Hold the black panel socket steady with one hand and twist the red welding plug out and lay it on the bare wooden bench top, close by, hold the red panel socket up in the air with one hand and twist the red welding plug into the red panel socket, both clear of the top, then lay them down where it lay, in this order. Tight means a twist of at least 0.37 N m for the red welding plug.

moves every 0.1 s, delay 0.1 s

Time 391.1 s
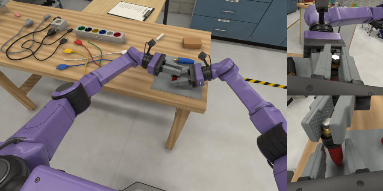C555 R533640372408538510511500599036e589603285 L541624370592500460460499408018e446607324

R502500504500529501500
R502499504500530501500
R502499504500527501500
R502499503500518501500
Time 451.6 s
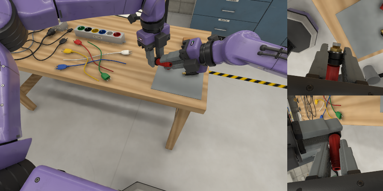C555 R518597353424554537554583488020e613556269 L513604361512599495581493558027e435541319

R499499501508494489500
R499499501510492486500
R499500500511491484500
R500500500511491484500
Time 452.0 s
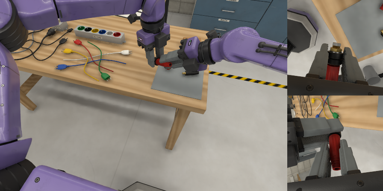C555 R518597353428559537562578497020e611553270 L512604361512599495581493558027e435541319

R500499500510492485500
R500499500509493487500
hold
R501499499
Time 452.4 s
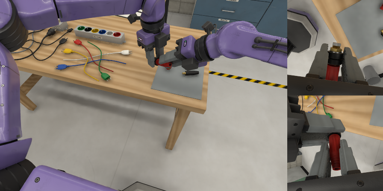C555 R518597353435566537574566512020e608549270 L513604361512599495581494558027e435541319

hold
R502499498
hold
hold
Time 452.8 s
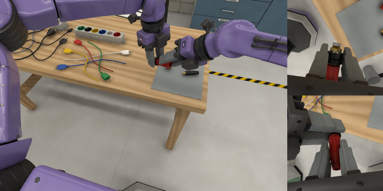C555 R518597353437567538576563515020e608548270 L513604360512599495581493558027e435541319

hold
hold
R501498498500500499500
R501498498501499498500
R501498498503497495500
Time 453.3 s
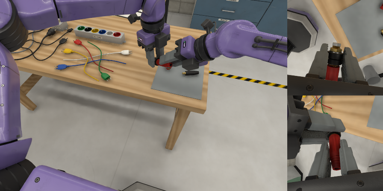C555 R518596353437568538576563515020e608547270 L513604360512599495581493558027e435541319

R500498498505496493500
R500499499507495490500
R500499499508494489500
R500500500498501503500 L500500500500500500500
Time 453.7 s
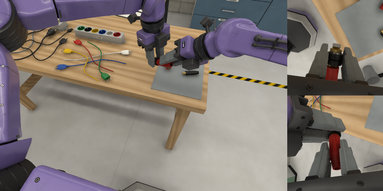C555 R518596352440570539579558520020e607546269 L513604361512599495581493558027e435541319

hold
hold
hold
hold
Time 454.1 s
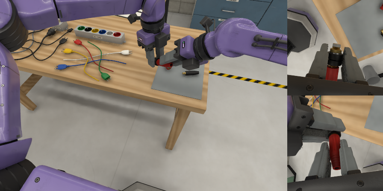C555 R519596353439569538579559519020e608546269 L513604361512599495581494558027e435541319

R498500500
R498500500501500499500
R499500500504497495500
R499500500507494489500
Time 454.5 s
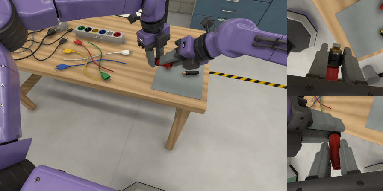C555 R519596353438569538578560518020e608546270 L513604361512599495581493558027e435541319

R499499500509491485500
R499499499510491484500
R499499498508493488500
R501499497
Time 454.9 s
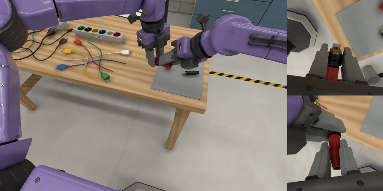C555 R518596353445573540584547528020e605543270 L513604361512599495581493558027e435541319

hold
R501499498
hold
hold
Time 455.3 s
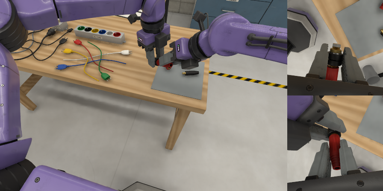C555 R518596352448575541585541533020e604541269 L513604360512599495581493558027e435541319

R499500500
R499500501499500501500
R499500501496503506500
R500500501492506511500
R500501501492507513500
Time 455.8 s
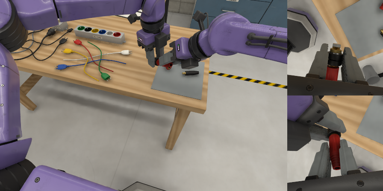C555 R518596353448575541585542532020e604542270 L513604361512599495581493558027e435541319

R500500500493506512500
R500500500494505509500
R500500500495504507500
R500500500495504507500
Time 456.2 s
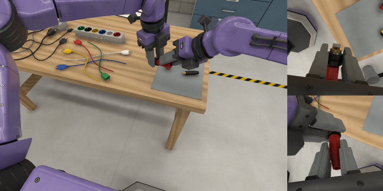C555 R518596353441571539580556521020e607545270 L513604361512599495581493558027e435541319

R500500500495504507500
R500500499493506511500
R501500499492507514500
R501500499493506512500
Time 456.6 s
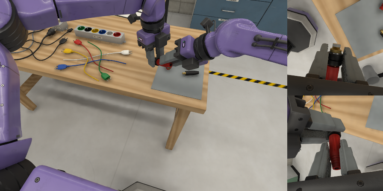C555 R518596353437568538577562515020e608547270 L513604361512599495581493558027e435541319

R501499499
R501499499498501503500
hold
R500498498 L499500500
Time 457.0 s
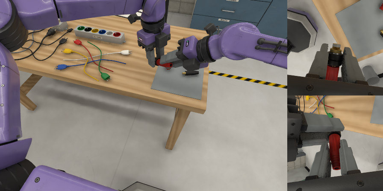C555 R519596353433564538571570507020e610549269 L513604361512599495581493558027e435541319

hold
hold
hold
R500500500500500500500
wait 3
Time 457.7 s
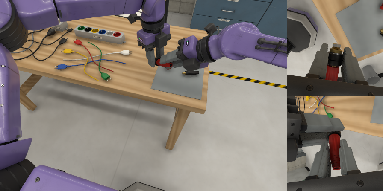C555 R519596353433564538571570506020e610549269 L513604360512599495581493558027e435541319

R500500500
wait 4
R500499499500500500512
hold
hold
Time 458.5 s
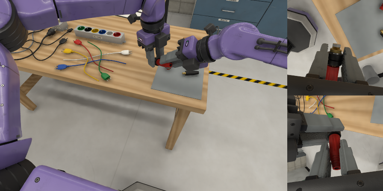C555 R518596353433564538571570506032e610549269 L513604361512599495581493558027e435541319

hold
R500500500496502505500
R501500500489506514500
R501501500480513526500
R501502501472521539500
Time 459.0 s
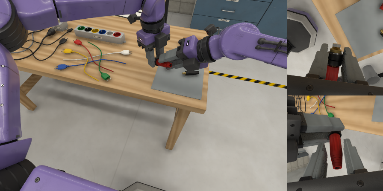C555 R518596353431562537568574502032e611550269 L513604361512599495581493558027e435541319

R501502501467528548500
R501503501464532553500
R500503501462533555500
R499504501462533556500
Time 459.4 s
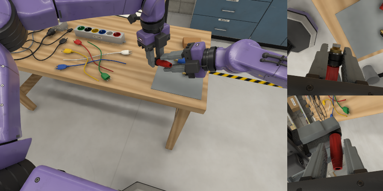C555 R518597353417539540524590463032e617563267 L513604361512599495581493558027e435541319

R499504501461534556500
R499504501461534556500
R500504501461534555500
R500503499461534555500
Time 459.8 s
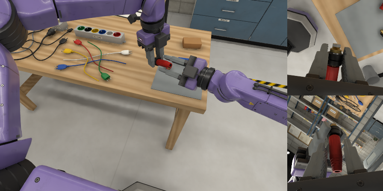C555 R517598353421509560456560433032e622584263 L513604361512599495581493558027e435541319

R500502499462534556500
R500500498462535556500
R500499499462535556500e451568504
R500498499462535556500
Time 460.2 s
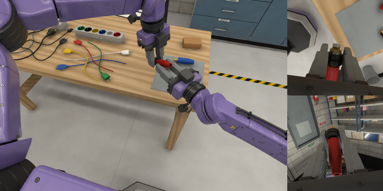C555 R517599353445500584416493446032e615609260 L513604361512599495581493558027e435541319

R499499498462535557500
R499498498462535557500e434530526
R499498498461535556500
R498498499461535556500e435506533
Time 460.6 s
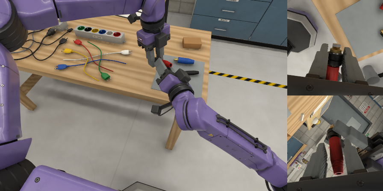C555 R517598353476514596429430493032e598624265 L513604361512599495581493558027e435541319

R498497499461534556500
R497497499461534556500e445489531
R497497498464532551500
R497498498469527543500
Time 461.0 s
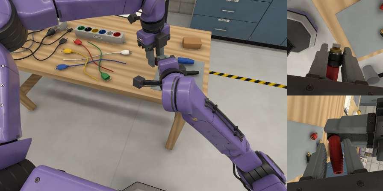C555 R517598354493546589488411545032e580624275 L513604361512599495581493558027e435541319

R498498498478519531500e476490512
R499499499487511518500
hold
hold
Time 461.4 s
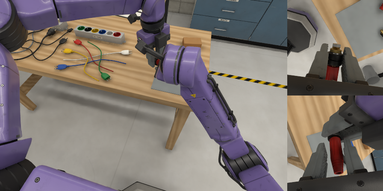C555 R516597353490566575534432565032e571621280 L513604361512599495581493558027e435541319

hold
hold
R501499500500500499500
R501500500499500499468
hold
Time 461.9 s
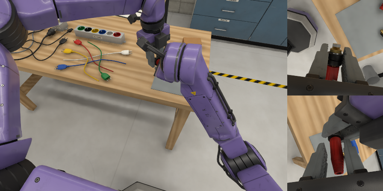C555 R516597353490567573536434566032e570621280 L513604361512599495581493558027e435541319

hold
hold
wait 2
R499500499505495491500
R499501500512489481500
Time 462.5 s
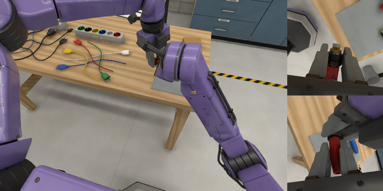C555 R516597353491568573536434566020e570620280 L513604361512599495581493558027e435541319

R500502500521480467500e522509489
R500502500529473457500
R501503499534469450500e539516475
R500502499536466446500
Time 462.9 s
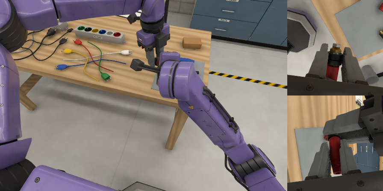C555 R517598353495551586497414551021e576622278 L513604361513599496581492559027e435541319

R500502499537465445500e554508467
R500502499536466446500
R500502499530471455500
R500502499522478466500e538491480
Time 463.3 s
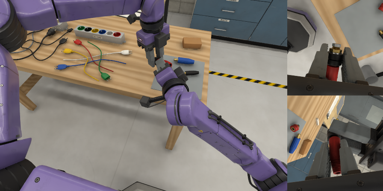C555 R517598353480518596432426499021e595625266 L513604361513599496580492559027e435542319

R500501499516484475500
R500501500514487479500
R500501500513488481500
R501500500513488481500
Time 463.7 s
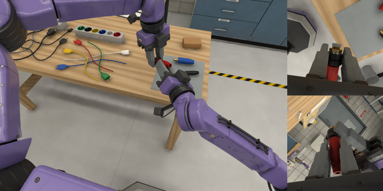C555 R517598353469509595419445479021e602623263 L513604361513599496581492558027e435541319

R500500500499501501500 L500500500500500500500
hold
hold
hold
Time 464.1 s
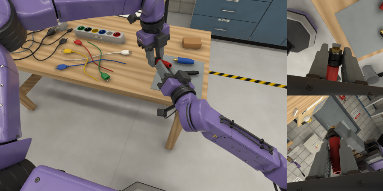C555 R517598353468508594418449476020e604621262 L513604361513599495581492558027e435541319

hold
R501499499501499499500
R501499498502498497500
R501498498504497495500e506498496
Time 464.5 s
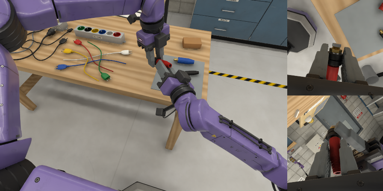C555 R517599353468508594418447477020e604621262 L513604361513599496581492558027e435541319

R502498497505496493500
R502498498506495492500
R502499498507494491500
R502499498507494491500
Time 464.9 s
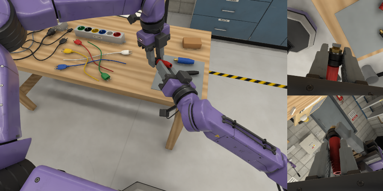C555 R517598353464506593416455470020e606620261 L513604361513599496581492559027e435541319

R501500499507494491500
R501500499507494490500
R501499499507494490500e509493496
R500500500500500501500 L500500500500500500500
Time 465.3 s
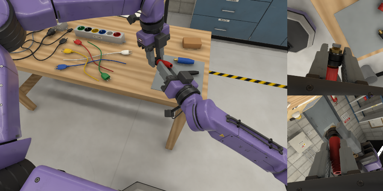C555 R517598353458503591414465462020e609617260 L513604361514599496580491559027e434542319

L500500500
hold
hold
hold
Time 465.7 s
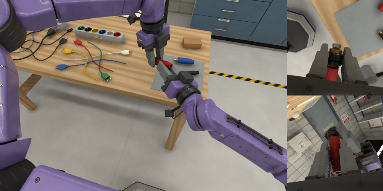C555 R518598353459504591415463463020e609618260 L513604361514599496580491559027e434541319

hold
R499501500
R499501501
hold
R499501501500500499500
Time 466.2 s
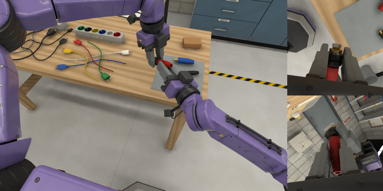C555 R517598353459503591415463463020e609618260 L513604361514599496580491559027e434542319

R499500500501499498500
R499500500502498496500
R500500500503497495500
R500500500503496495500
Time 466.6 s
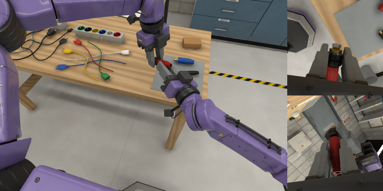C555 R517599353459503591414465462020e609618260 L513605361514599496580491559027e434542319

R500500500503496495500
R500500500503496494500
R500500500504497494500
R500500500504497494500
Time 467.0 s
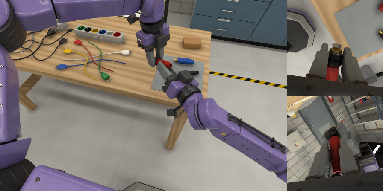C555 R517599353455502589414471458020e611616260 L513605361514599496580491559027e434542319

R500500500504496494500
R500500500504496494500
R500500500504496494500
R500500500504496494500
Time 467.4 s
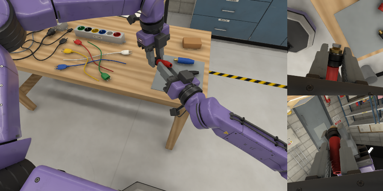C555 R517599353452501588414479453020e613614259 L513604361514599496580491559027e434542319

R500500500504496494500
R500500500504496494500
R500501500504497494500
R500500500504497494500
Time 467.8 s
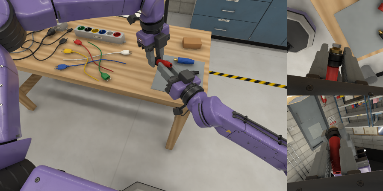C555 R518599353448500586415487449020e614612259 L513604361514599496580491559027e434542319

R500500500503496494500
R499500500503496494500
R500500500503496495500
hold
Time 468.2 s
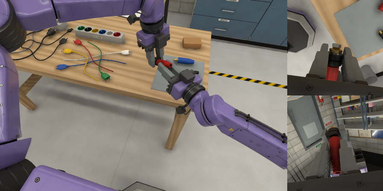C555 R518599353445500584416494445020e616609259 L513605361514599496580491559027e434542319

R500500500502498498500
hold
hold
hold
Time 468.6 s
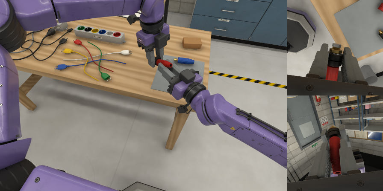C555 R518599353443500582418498443020e616608259 L513604361514599496580491559027e434542319

hold
R499500500502498495500
R500500500505495492500
R500499500505495492500
R501499499
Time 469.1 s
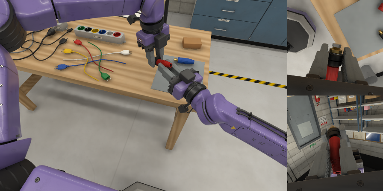C555 R518599353442500581419503442020e617606259 L513604361514599496580491559027e434542319

R501499498
R501499497
hold
hold
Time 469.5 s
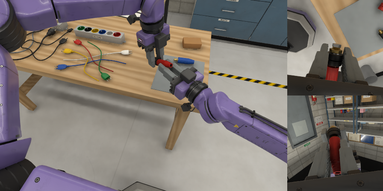C555 R518598353440500580421507440020e618604259 L513604361514599496580491559027e434542319

R500499499
hold
R500500500500500500500 L500500500500500500500
hold
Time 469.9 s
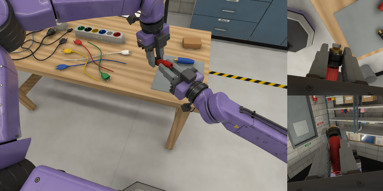C555 R518598353440500580420506440020e618605259 L513604361515599496580490559027e434542319

hold
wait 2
R500499499499501502500
R500499498497503505500
R500499498495505507500
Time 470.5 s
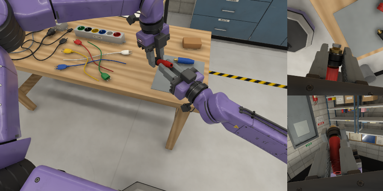C555 R518598353441500580420505441020e618605259 L513604361515599497580490559027e433542319

R501499498494505509500
R501499498494505509500
R501499498494505508500
R501499498496504506500
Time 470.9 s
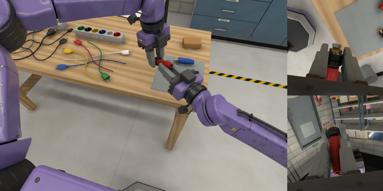C555 R518598353444500583417496445020e617608259 L513604361514599495580492559027e434542319

hold
hold
hold
hold
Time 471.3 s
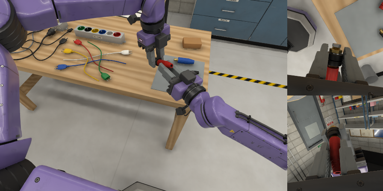C555 R518598352447501585415491447020e616609259 L513604360514599495580492559027e435542319

R500499500501499499500
R500500501502498497500
R499500501503497496500
R499500501503497496500
R499500501506494492500
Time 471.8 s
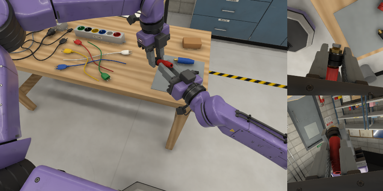C555 R518598353446501584416493446020e616608259 L513604361515599497580490560027e434542319

R500500500509492488500
R501500501511490484500
R501500500512489483500
R501499500512489483500
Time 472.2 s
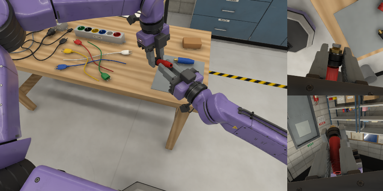C555 R518598353440500580420506440020e618605259 L513605361514599496580491559027e434542319

R501499500512489483500
R501499500512489483500
R501499501511490483500
R500500501509491485500
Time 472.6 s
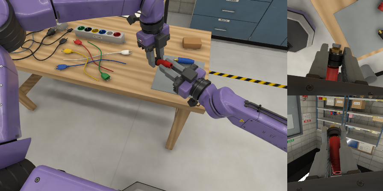C555 R518598353431502573431529434020e621597260 L513604361514599496580491559027e434542319

R500500500507493489500
hold
R501499499
R501498498
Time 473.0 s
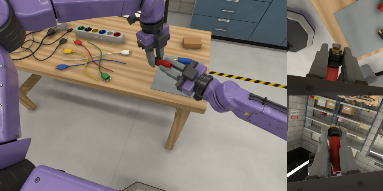C555 R518598353426506567442544431020e622590261 L513604361514599496580491559027e434542319

R501498498
hold
hold
hold
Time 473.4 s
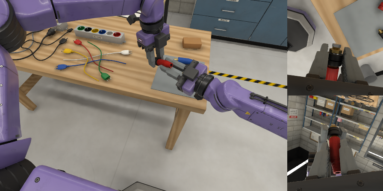C555 R519598353426506566442545431020e622589261 L513604361514599496580491559027e434542319

R501499499
hold
hold
hold
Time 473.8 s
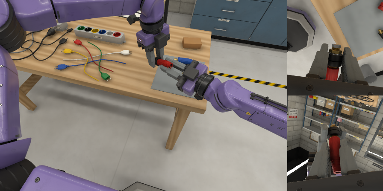C555 R519598353426506566442544431020e622589261 L513604361514599496580491559027e434542319

R500500499
R500500500500500499500
hold
R499500501
